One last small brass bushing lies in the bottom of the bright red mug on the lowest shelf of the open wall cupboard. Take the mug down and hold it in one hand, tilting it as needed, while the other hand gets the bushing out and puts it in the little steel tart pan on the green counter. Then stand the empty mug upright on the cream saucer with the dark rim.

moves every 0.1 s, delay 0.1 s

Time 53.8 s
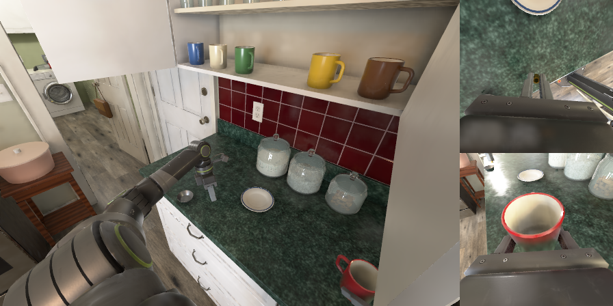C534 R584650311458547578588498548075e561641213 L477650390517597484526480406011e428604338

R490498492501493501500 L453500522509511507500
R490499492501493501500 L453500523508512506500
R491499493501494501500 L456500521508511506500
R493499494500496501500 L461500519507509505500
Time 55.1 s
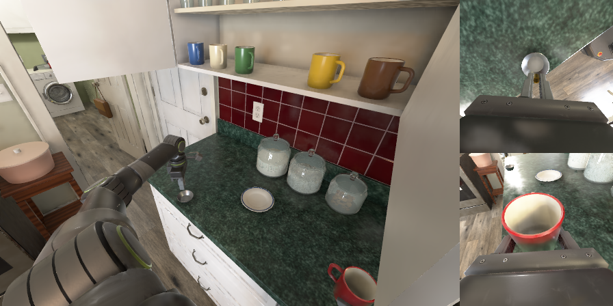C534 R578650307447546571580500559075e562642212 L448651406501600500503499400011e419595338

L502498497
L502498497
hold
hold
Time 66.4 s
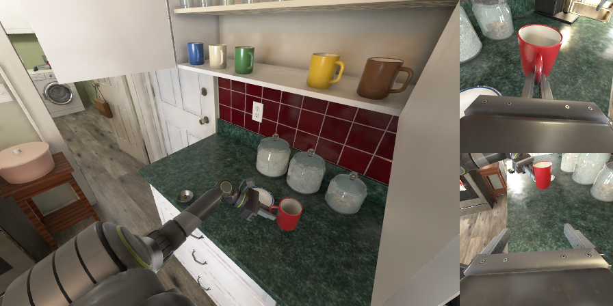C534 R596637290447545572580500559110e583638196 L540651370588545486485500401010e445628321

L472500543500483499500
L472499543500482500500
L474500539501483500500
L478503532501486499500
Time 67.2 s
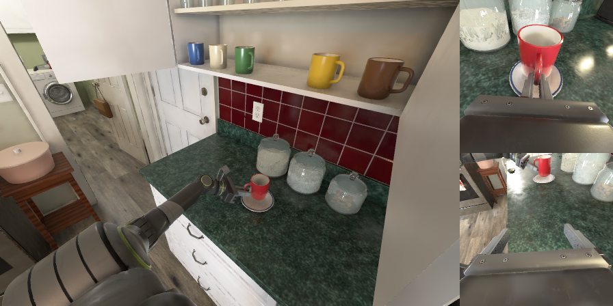C534 R596637290447546572581500559110e583638195 L520656403585546525529500404010e437622326

L500509498
L500505498
L500501498
hold
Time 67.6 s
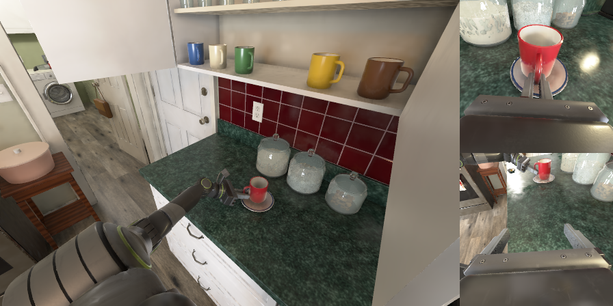C534 R596637290447546572581500559110e583638196 L519660403585546525528500404010e438623325

L500498498
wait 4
R502500497 L500497497
hold
L500497498
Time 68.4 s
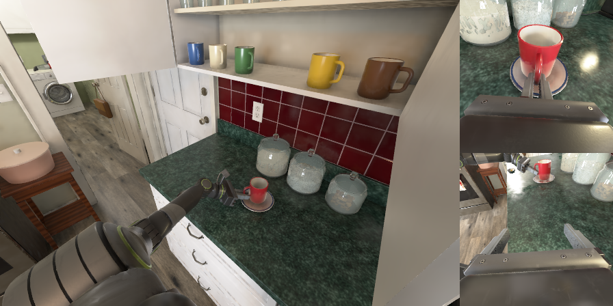C534 R596637290447546572580500559110e583638195 L520661403585546525528500404010e438623325

hold
hold
L500498498
L500498496
L500499494
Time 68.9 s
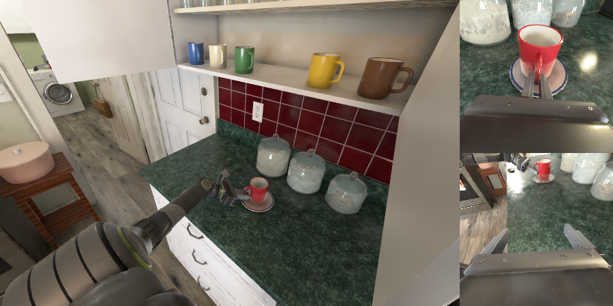C534 R596637290447546572580500559110e583638195 L519661402585546525528500404010e438623325

L499500494
L499500495
L500500496
L501501498
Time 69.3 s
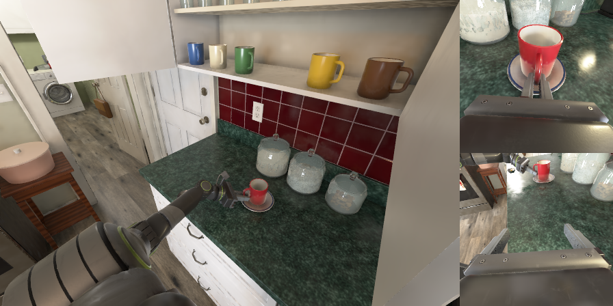C534 R596637290447546572580500559110e583638195 L519662401585546525528500404010e437624324

L500502498
L500502498
L500504498
L500505499
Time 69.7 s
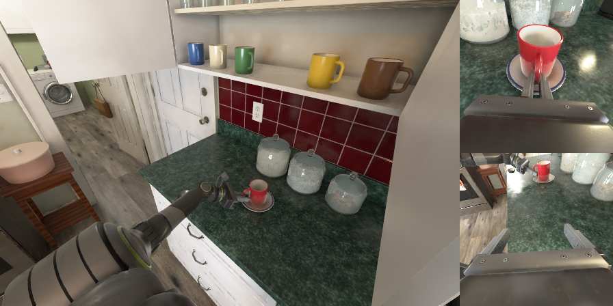C534 R596637290447546572580500559110e583638195 L519662401586544525529500404010e438624324

L500506499
L500499499500500501500
hold
hold
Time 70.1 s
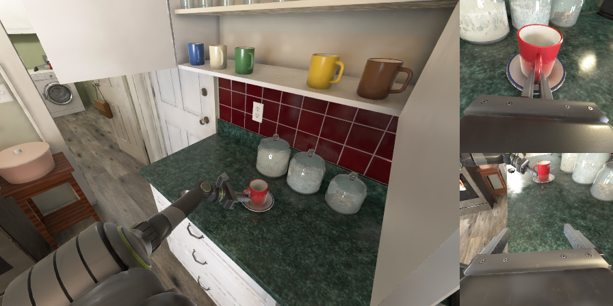C534 R596637290447546572581500559110e583637196 L519662401586545525528500404010e438624324

hold
hold
hold
L500499498500500501540
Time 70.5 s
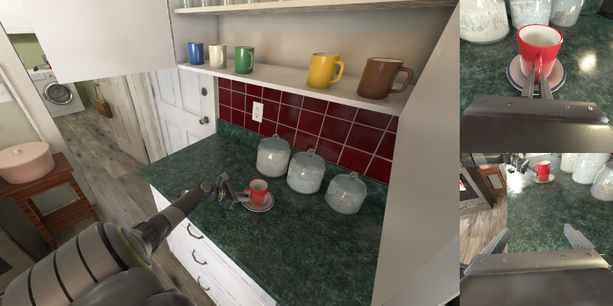C534 R596637290447545572581500559110e583638195 L519662401586545525529500404010e438624324

hold
hold
hold
hold
hold
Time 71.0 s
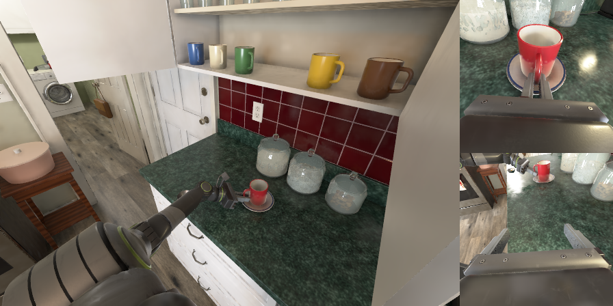C534 R596637290447546572580500559110e583638195 L519662401586545526529500404013e438624324

hold
L500499499
hold
hold
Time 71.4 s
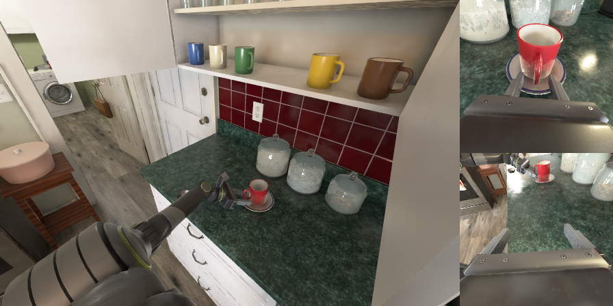C534 R596637290447545572580500559110e583638195 L519663401585545525528500404050e438624324

L500498498
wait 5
L500500499
hold
hold
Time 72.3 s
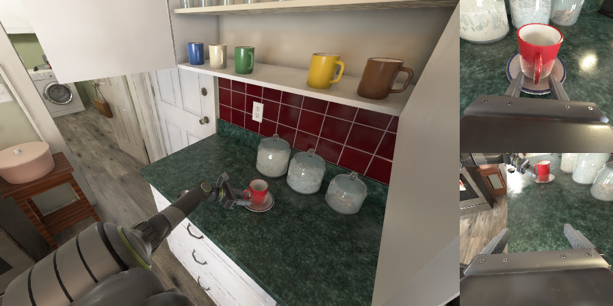C534 R596637290447546572581500559110e583638195 L519663401585545525528500404050e438624324

hold
L497497498
L492495496500500500511
L486492494
L480488493501500500533
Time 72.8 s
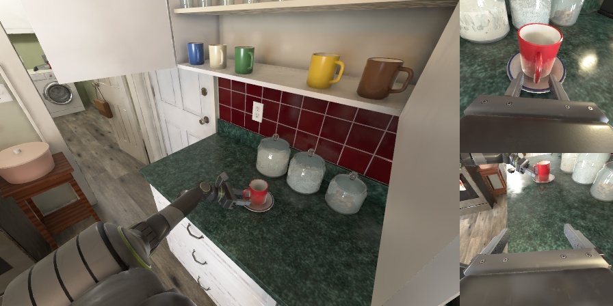C534 R596637290447545572580500559110e583638195 L517662400585545525528500404050e434623323

L475483494
L472478495500500499540
L471474496500500499528
L471472496500500500519
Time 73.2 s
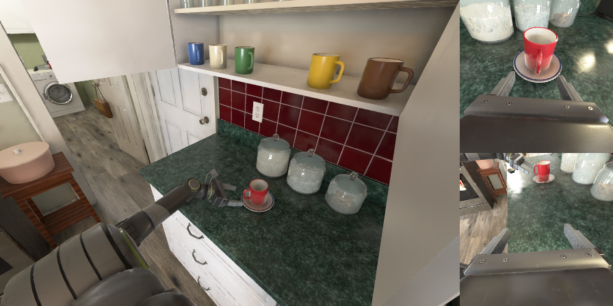C534 R596637290447545572580500559110e584638195 L506654398586545526529500404098e420616322

L473472496
L475474497
L482481498
L489488498
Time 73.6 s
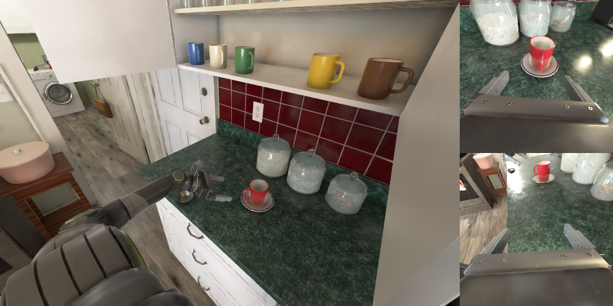C534 R596637290447545572580500559110e584638195 L494642398585545526529500404110e408605323

L495494498
L499497499
hold
hold
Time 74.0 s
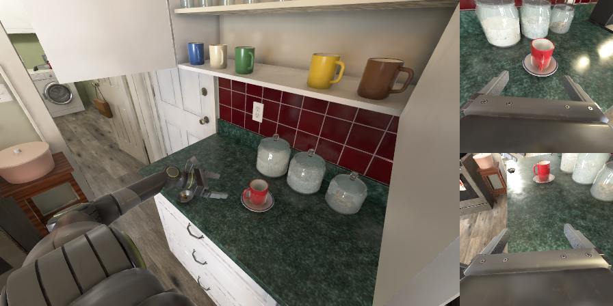C534 R596637290447546572580500559110e584637195 L492640398585545526529500404110e407603323

hold
hold
hold
hold
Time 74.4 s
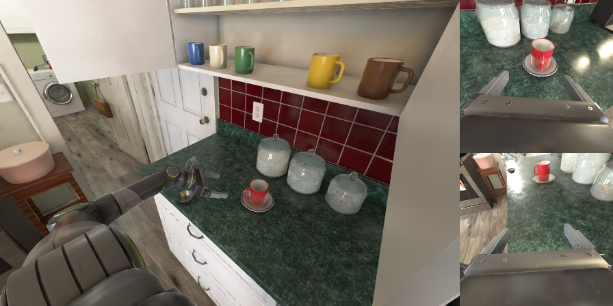C534 R596637290447546572580500559110e584637195 L492640398586545526529500404110e407603323

hold
hold
hold
hold
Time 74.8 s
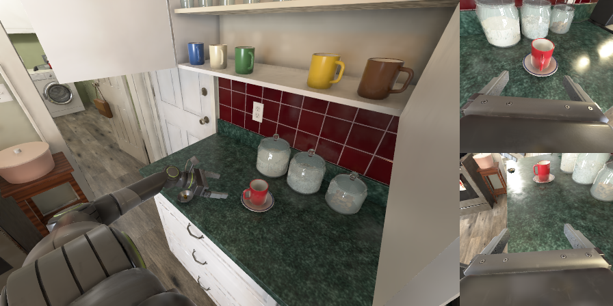C534 R596637290447546572580500559110e584637195 L492640398586545526529500404110e407603323

done
